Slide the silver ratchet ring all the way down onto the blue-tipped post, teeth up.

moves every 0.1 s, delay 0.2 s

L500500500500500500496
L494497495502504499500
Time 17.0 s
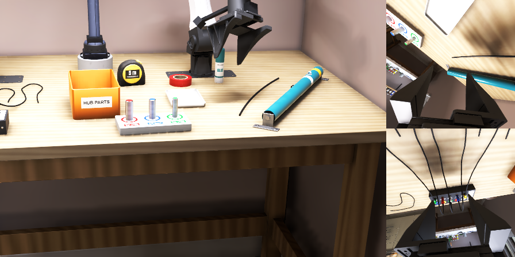C521 R369599596519589458595495532075 L522600628501581442581534549075

L485492487505511499491
L472487475508519497500
L458485465511527495493
L447487463513532493500
L438492466514534493493
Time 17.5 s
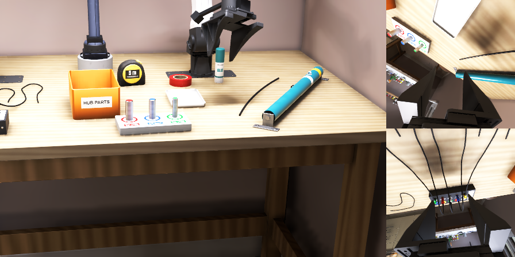C521 R369599596519589458595495532075 L515597622494585448589529537055

L433498472513533492500
L430504478512532491493
L430508486511531491500
L429511494510531491500
L430513502509530490500
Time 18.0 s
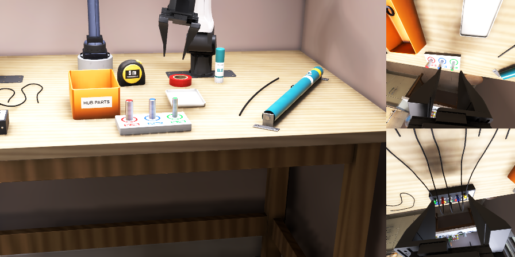C521 R369599596519589458595495532075 L485594607484594471599514491041

L431515507508529490500
L436517512507527490500
L441518517506525491497
L452517518505521492497
L466513515503515494500
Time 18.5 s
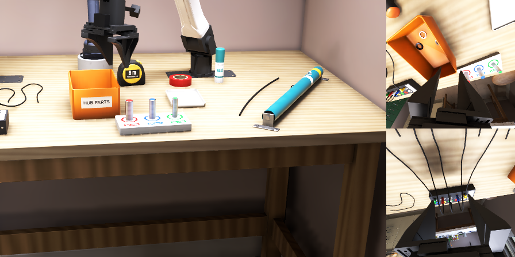C521 R369599596519589458595495532075 L453601609490599489585503448040

L480508510502509496500
L490503505
hold
hold
L501501500500502500500
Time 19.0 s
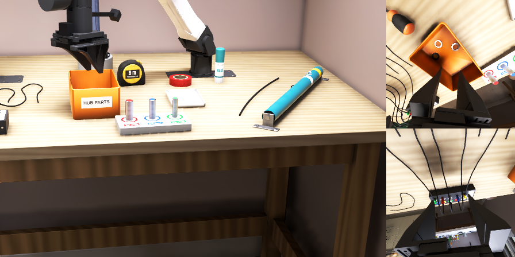C521 R369599596519589458595495532075 L441605615495600495575500433038

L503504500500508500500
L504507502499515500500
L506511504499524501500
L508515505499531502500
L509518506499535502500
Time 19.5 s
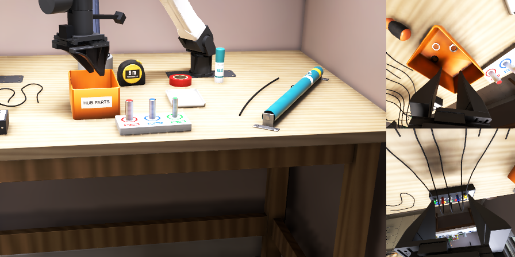C521 R369599596519589458595495532075 L442607615494600495565500424038

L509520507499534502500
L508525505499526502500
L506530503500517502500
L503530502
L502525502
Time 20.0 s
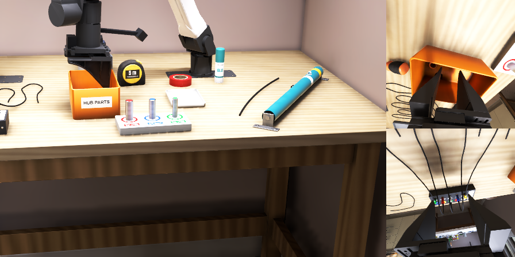C521 R369599596519589458595495532075 L446617617490599498523500403038

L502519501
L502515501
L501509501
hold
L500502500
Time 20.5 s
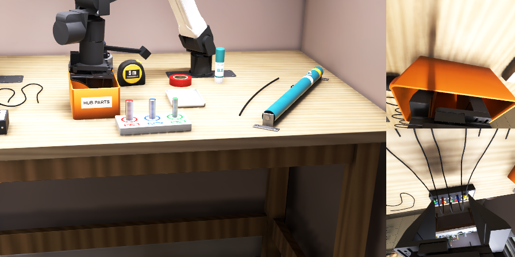C521 R369599596519589458595495532075 L447627618489599498518501402038

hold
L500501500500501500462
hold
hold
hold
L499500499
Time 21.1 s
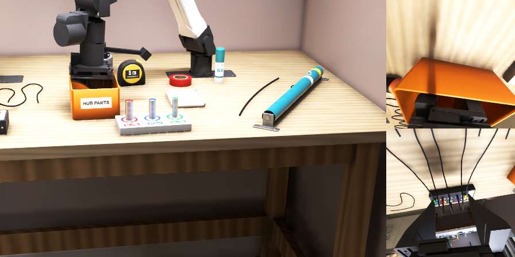C521 R369599596519589458595495532075 L447627618489599499518501402016

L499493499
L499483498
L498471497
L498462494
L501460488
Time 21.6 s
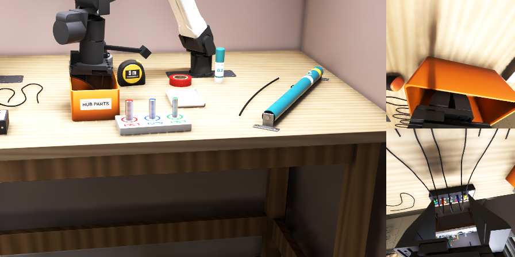C521 R369599596519589458595495532075 L447624618489599499518501402000

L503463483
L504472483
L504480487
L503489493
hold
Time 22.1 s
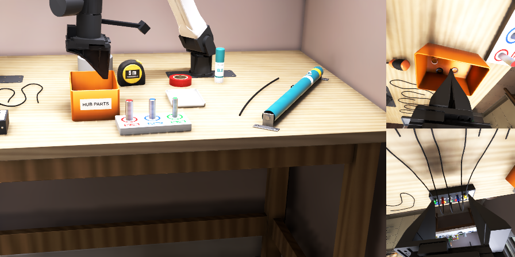C521 R369599596519589458595495532075 L447608613489599498518500402000

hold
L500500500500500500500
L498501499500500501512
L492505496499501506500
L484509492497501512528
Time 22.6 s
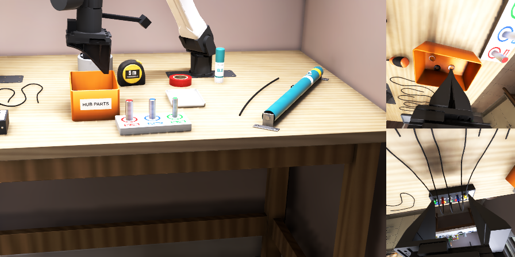C521 R369599596519589458595495532075 L447605611489599498518500402000

L475515487496502519500
L471520485495503524507
L474526487495503522500
L483530491496502515500
L492530496498501508500
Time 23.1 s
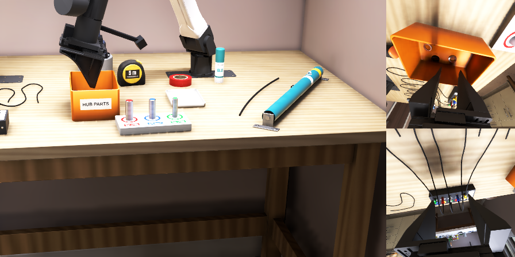C521 R369599596519589458595495532075 L438612606464593494515499401039

L498526499
L500521500
L501516500
L501510500
hold
